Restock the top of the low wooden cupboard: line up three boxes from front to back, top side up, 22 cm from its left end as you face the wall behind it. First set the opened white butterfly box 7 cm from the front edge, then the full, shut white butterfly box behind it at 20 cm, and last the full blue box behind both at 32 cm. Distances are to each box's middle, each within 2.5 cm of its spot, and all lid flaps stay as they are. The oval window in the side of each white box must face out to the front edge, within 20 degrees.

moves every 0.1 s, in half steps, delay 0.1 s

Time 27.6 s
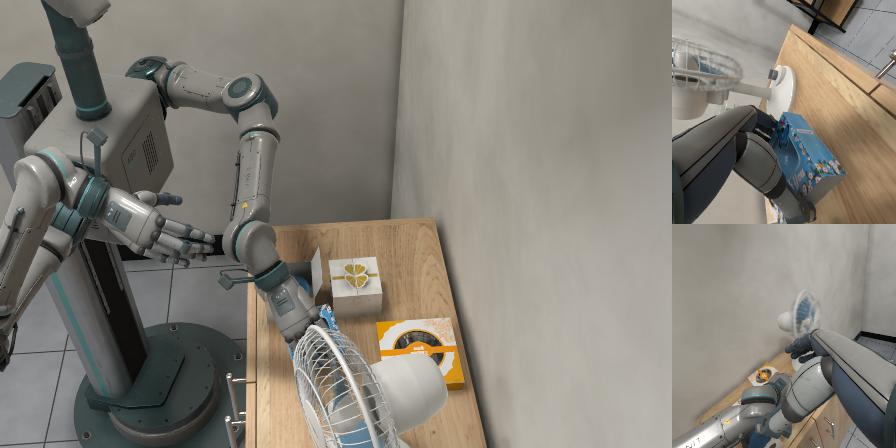C546 R438711455567558546558498418093t515490622i521603619m504605623r487605619l472601598e348754421 L486781448549587511477500597093t515519618i521399620m504407623r488407619l472409603e453727552

L598476542500510500500e523514536
L594478549500510500500e523516538
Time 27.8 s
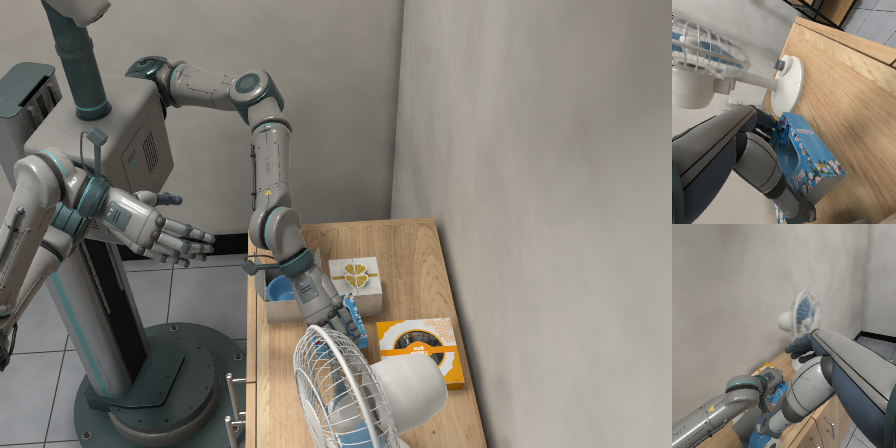C546 R438711455567558546558498418093t515490622i521603619m504605623r487605619l472601598e348754421 L496778452549587510481500598093t515519618i521399620m504407623r488407619l472409603e455728556

L587482559500508500500
L580486570498508501500
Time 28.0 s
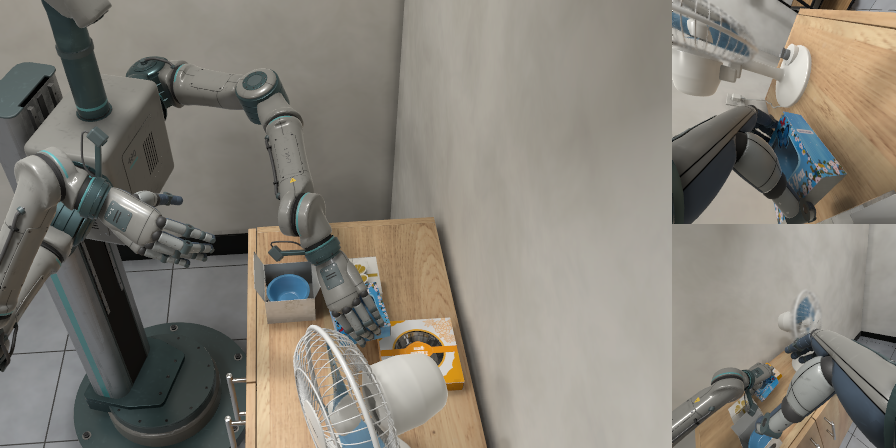C546 R438711455567558546558498418093t515490622i521603619m504605623r487605619l472601598e348754421 L507775457549587508484500599093t515519618i521399620m504407623r488407619l472409603e458730561

L574492576500510500500
L567498584500510500500e523520566
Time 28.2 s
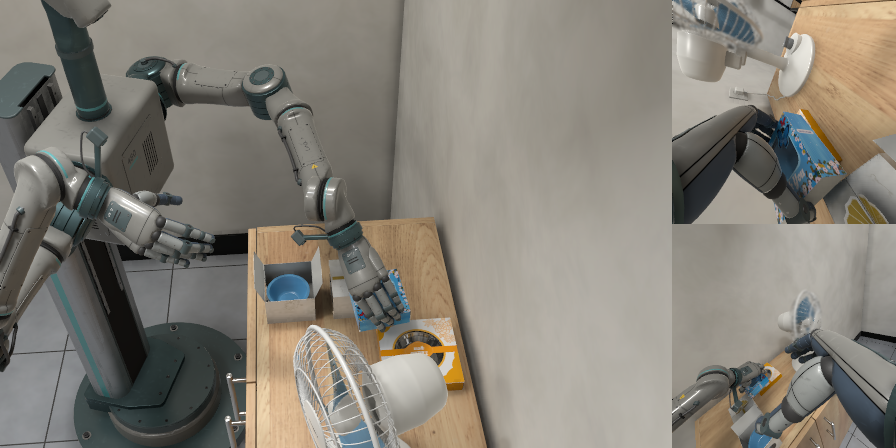C546 R438711455567558546558498418093t515490622i521603619m504605623r487605619l472601598e348754421 L516774464549587506487500599093t515519618i521399620m504407623r488407619l472409603e461731566

L560506588500508500500
L551530581500508500500
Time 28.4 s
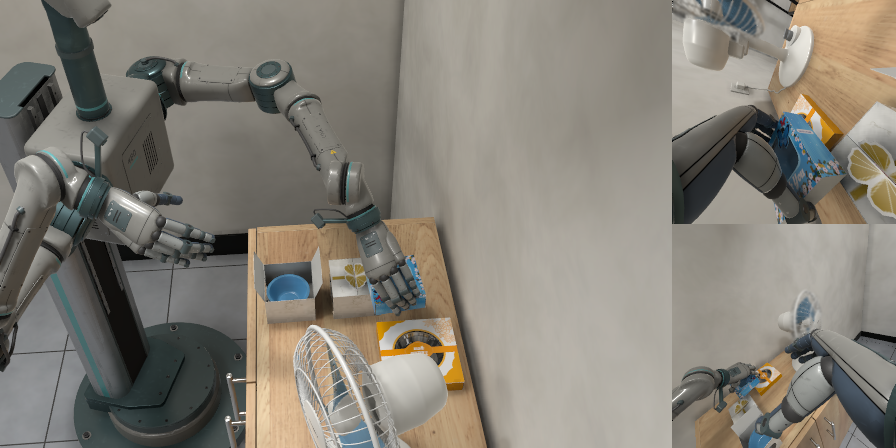C546 R438711455567558546558498418093t515490622i521603619m504605623r487605619l472601598e348754421 L522773471549587505491500600093t515519618i521399620m504407623r488407619l472409603e463733573

L540554566500508500500
L526570539
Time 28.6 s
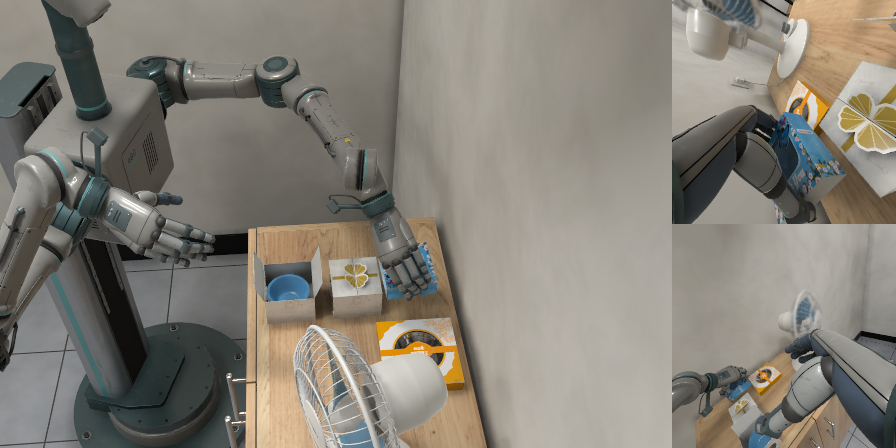C546 R438711455567558546558498418093t515490622i521603619m504605623r487605619l472601598e348754421 L528774480550587503493501600093t515519618i521399620m504407623r488407619l472409603e465735581

L514572518e504540511
L502566506
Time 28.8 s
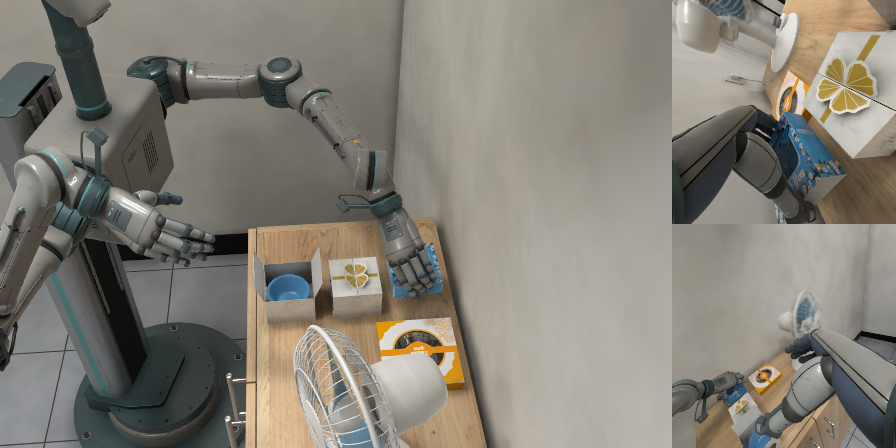C546 R438711455567558546558498418093t515490622i521603619m504605623r487605619l472601598e348754421 L532781487550587501496501600093t515519618i521399620m504407623r488407619l472409603e466739584

L499556503
L498540501
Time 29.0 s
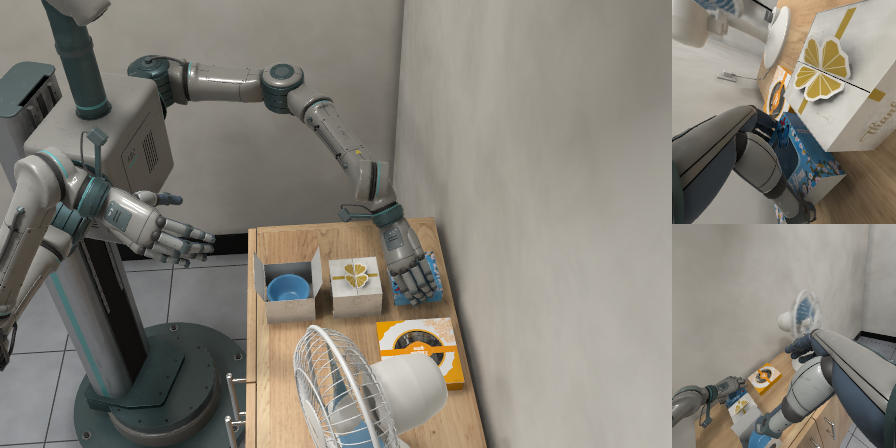C546 R438711455567558546557498418093t515490622i521603619m504605623r487605619l472601598e347754421 L533791488549587501496501600093t515519618i521399620m504407623r488407619l472409603e466743585

L499528498
L499516498
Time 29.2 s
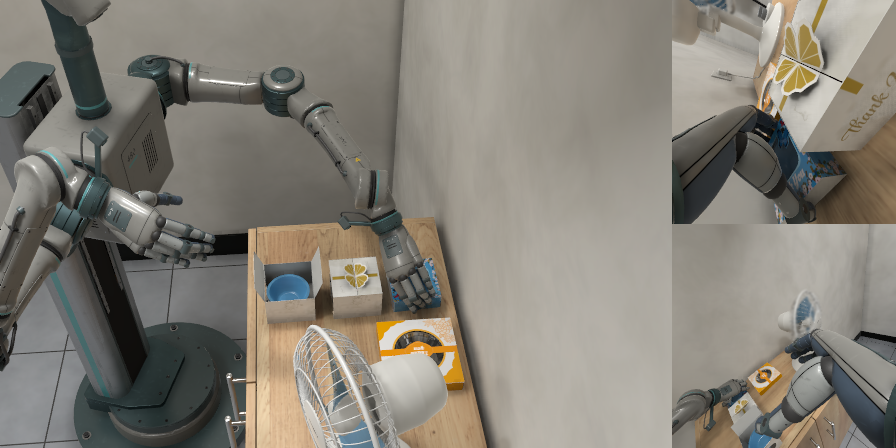C546 R438711455567558546558498418093t515490622i521603619m504605623r487605619l472601598e347754421 L533796488549587501496501600093t515519618i521399620m504407623r488407619l472409603e466745585

Lt498495501i501507502r500503500
hold
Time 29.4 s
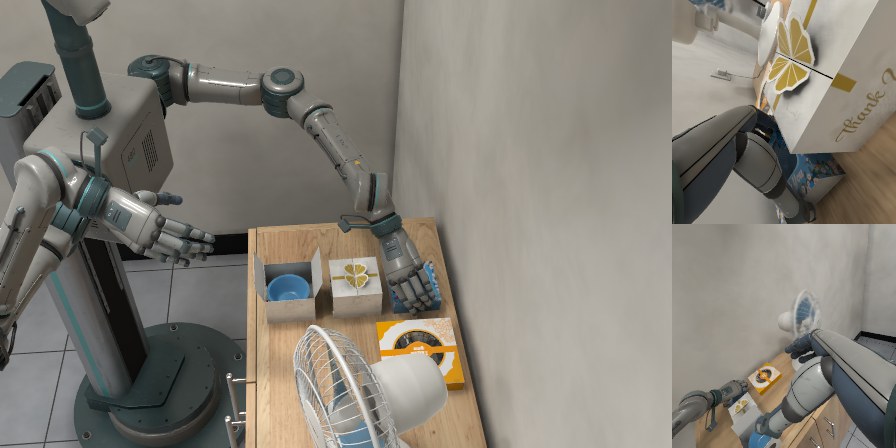C546 R438711455567558546558498418093t515490622i521603619m504605623r487605619l472601598e347754421 L533797488550587501496501600093t515519618i520399620m504407623r488407619l472409603e466745584

hold
Lt501497501i500504501m500505500r500501500
Lt500499500i499500500m500499500r500499500
Lt501502499i500498499m500498500r500497500l500498499
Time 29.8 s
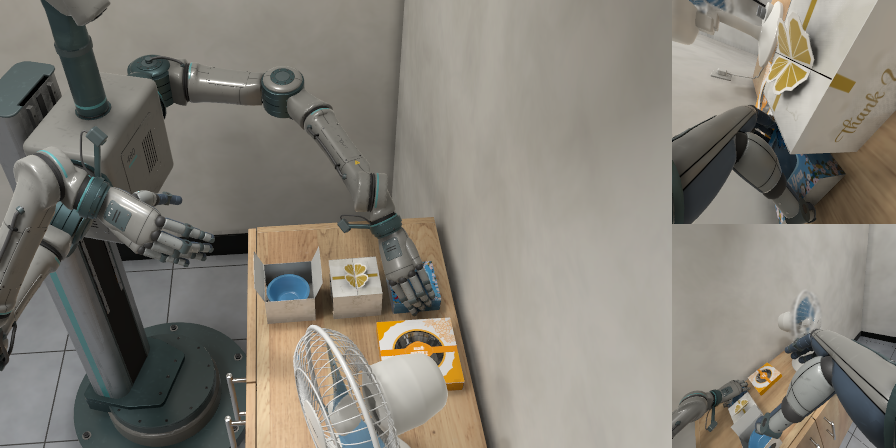C546 R438711455567558546558498418093t515490622i521603619m504605623r487605619l472601598e347754421 L533797488550587501496501600093t515519618i520398620m504407623r487407619l472409603e466745584

L500508500t500504497i500497498m500496500r500496500l500496498
Lt501509496i501488493m500484497r500485498l500488494
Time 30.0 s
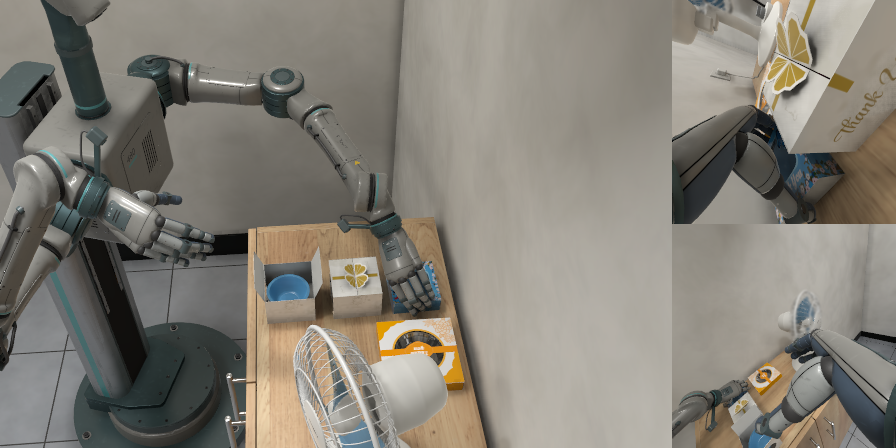C546 R438711455567558546558498418093t515490622i521603619m504605623r487605619l472601598e347754421 L533797488550587501496501600093t515519617i520396619m504405623r487406619l472408603e466745584

Lt499510492i501488492m500478493r500482495l500484491
Lt500505493i501491494m500484494r500483494l500487492
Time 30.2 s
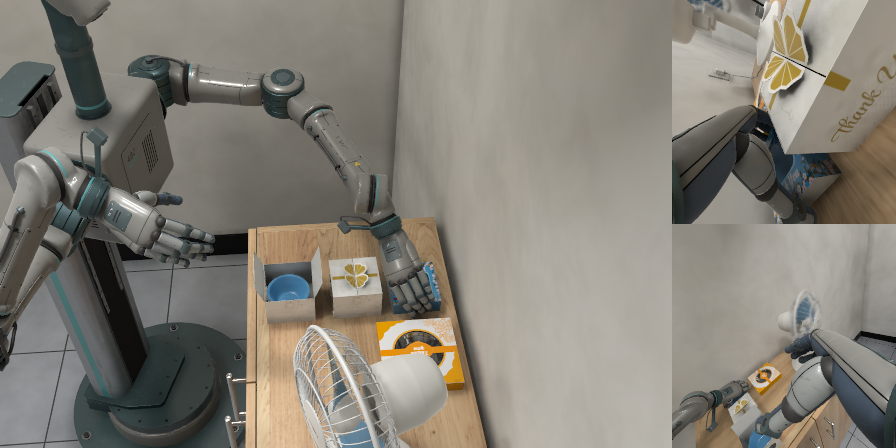C546 R438711455567558546557498418093t515490622i521603619m504605623r487605619l472601598e347754421 L533798488549587501496501600093t515525615i520390615m504396622r487397619l472401600e466745584

Lt502501495i501498498r500490495
L500486500t508502500i501501501l500495496
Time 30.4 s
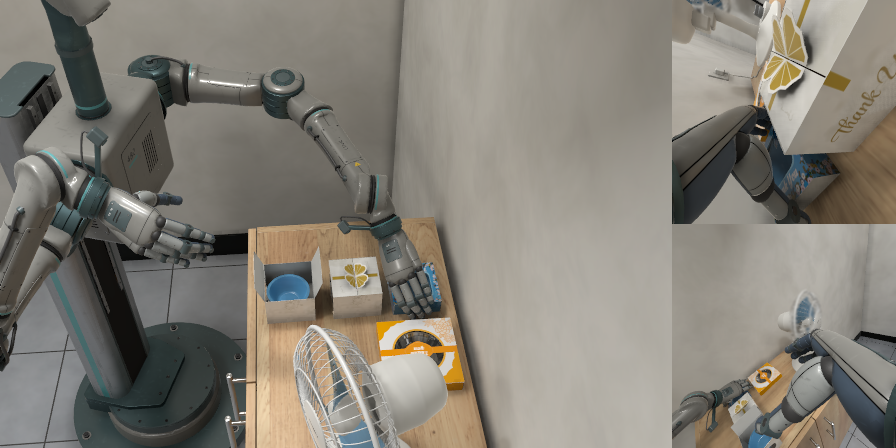C546 R438711455567558546557498418093t515490622i521603619m504605623r487605619l472601598e347754421 L533798488549587501496500600093t508525614i521385611m504385618r487388615l472393595e466745584

L500464500t511500501
L497438503t510498502e501474508
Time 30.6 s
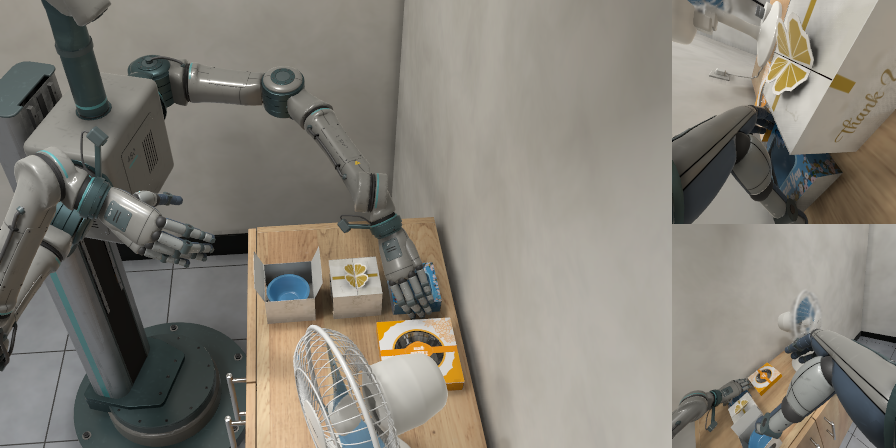C546 R438711455567558546558498418093t515490622i521603619m504605623r487605619l472601598e347754421 L533796488550587502496500600093t508524615i521385612m503385617r487384613l472390592e466745584

L490420506e500470517
L479416512
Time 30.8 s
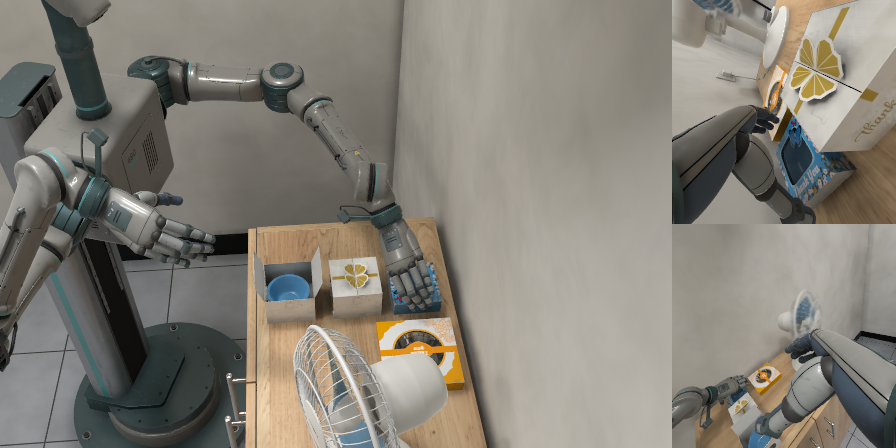C546 R438711455567558546558498418093t515490622i521603619m504605623r487605619l472601598e348754421 L532788488550587501496500600093t514522616i521385612m503385617r487383613l472389591e466742585

L470416522
L463420527
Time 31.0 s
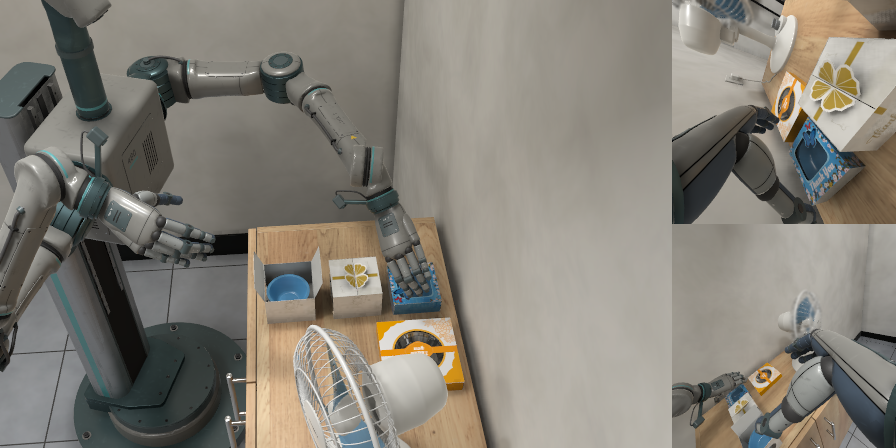C546 R438711455567558546558498418093t515490622i521603619m504605623r487605619l472601598e348754421 L530779490550587501496501600093t515521617i521385612m503385617r487383613l472388591e466738588

L461420528e492460542
L463424525e491468538
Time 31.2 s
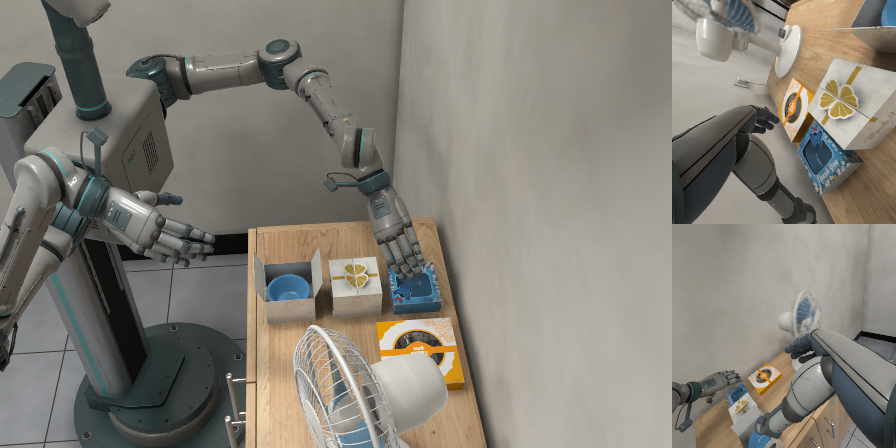C546 R438711455567558546558498418093t515490622i521603619m504605623r487605619l472601598e348754421 L525770493550587501496501600093t515521617i521385612m503385617r487383613l472388591e465732593

L466434524
L472442522
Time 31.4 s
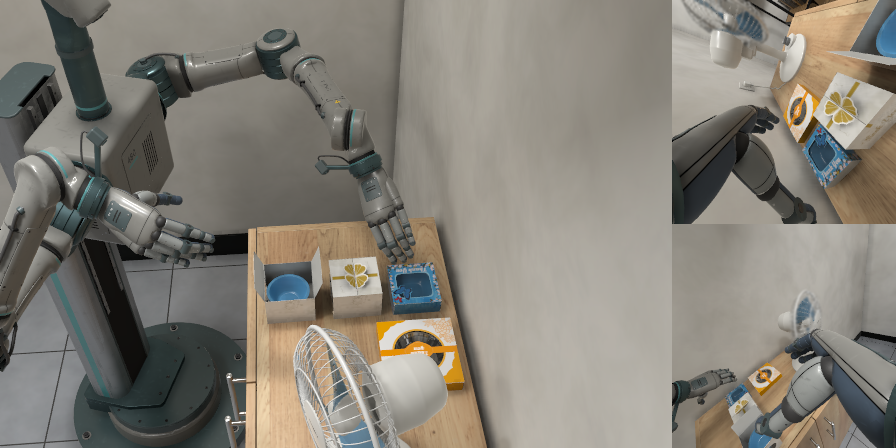C546 R438711455567558546558498418093t515490622i521603619m504605623r487605619l472601598e348754421 L521762496550587501496501600093t515521617i521385612m503385617r487383613l472388591e464729597

L477452518
L485470510
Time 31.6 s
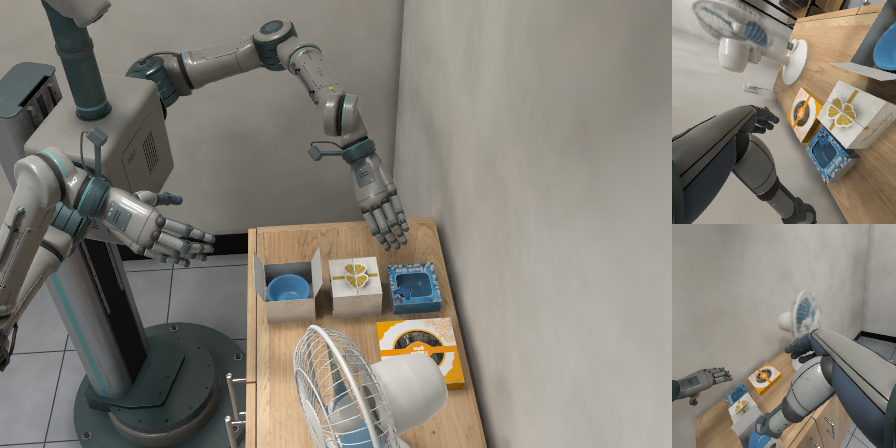C546 R438711455567558546558498418093t515490622i521603619m504605623r487605619l472601598e348754421 L518756498550587501496501600093t515521617i521385612m503385617r487383613l472388591e463725600

L493488505
hold
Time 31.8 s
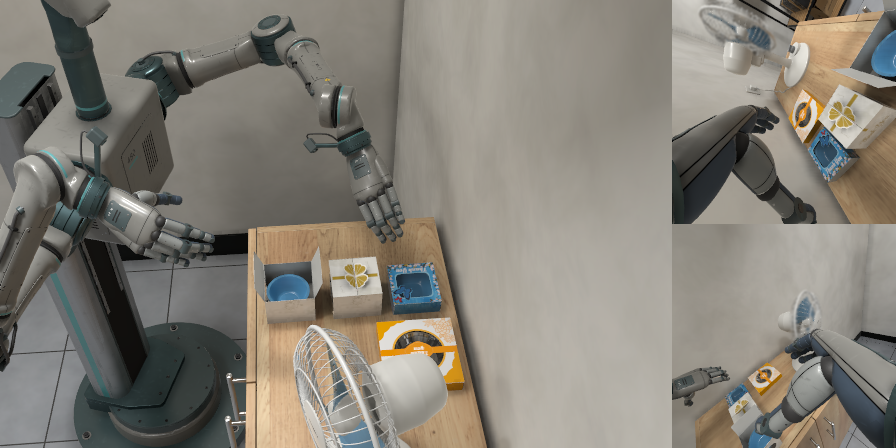C546 R438711455567558546558498418093t515490622i521603619m504605623r487605619l472601598e348754421 L517753499550587501496501600093t515521617i521385612m503385617r487383613l472388591e462723602

hold
hold
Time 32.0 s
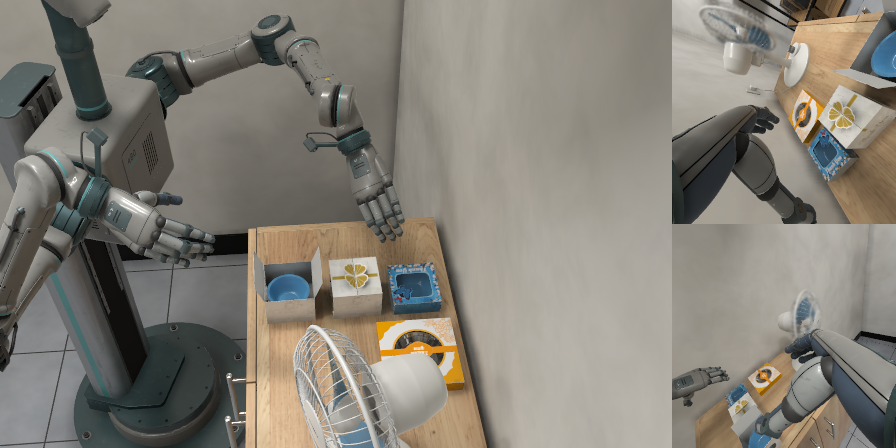C546 R438711455567558546558498418093t515490622i521603619m504605623r487605619l472601598e348754421 L517753499550587501496500600093t515521617i521385612m503385617r487383613l472388591e462723602

hold
hold
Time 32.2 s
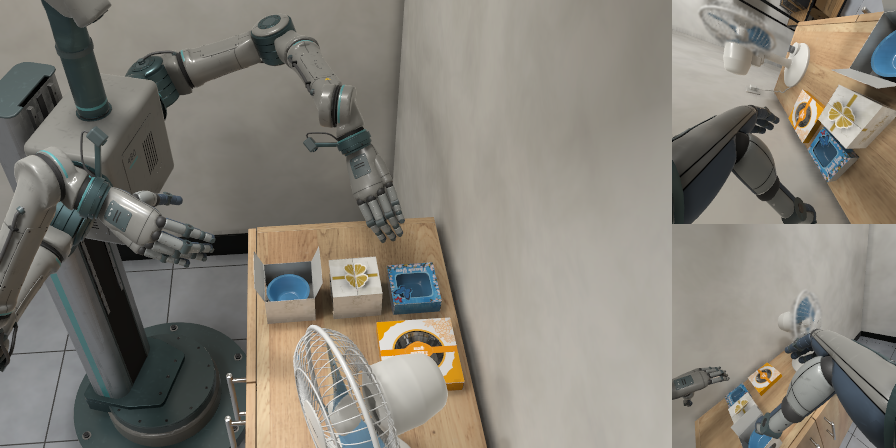C546 R438711455567558546558498418093t515490622i521603619m504605623r487605619l472601598e348754421 L517753499550587502496500600093t515521617i521385612m503385617r487383613l472388591e462723602

hold
hold
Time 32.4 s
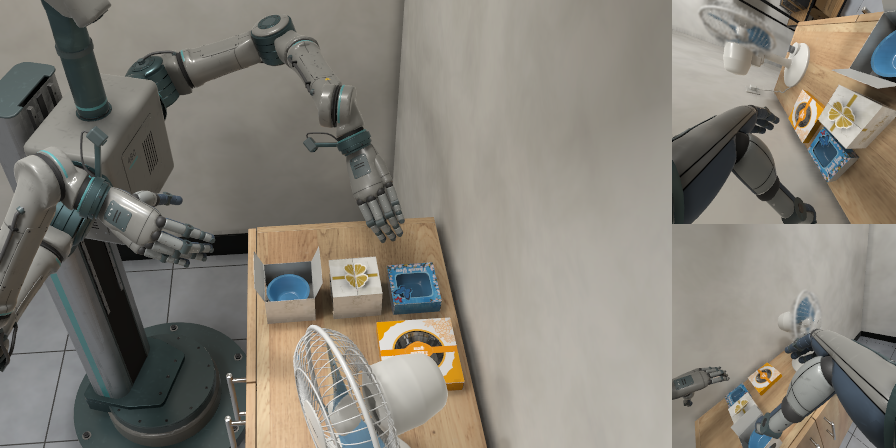C546 R438711455567558546558498418093t515490622i521603619m504605623r487605619l472601598e348754421 L517753499550587502496500600093t515521617i521385612m503385617r487383613l472388591e462723602

hold
hold
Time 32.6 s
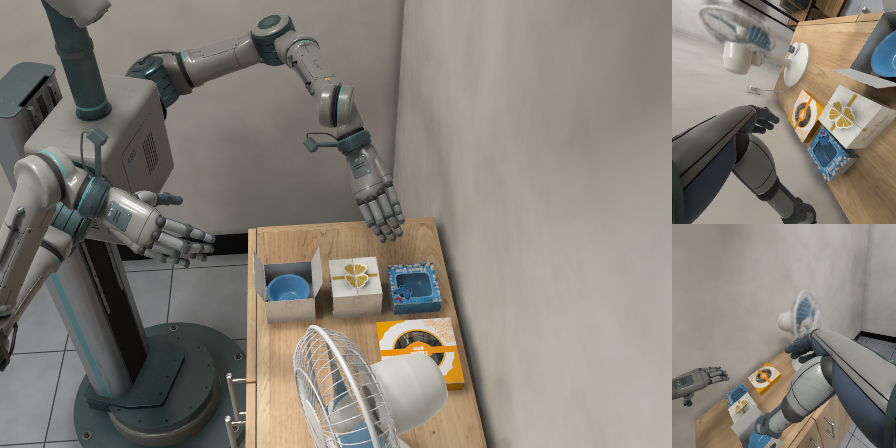C546 R438711455567558546558498418093t515490622i521603619m504605623r487605619l472601598e348754421 L517753499550587502496500600093t515521617i521385612m503385617r487383613l472388591e462723602

done
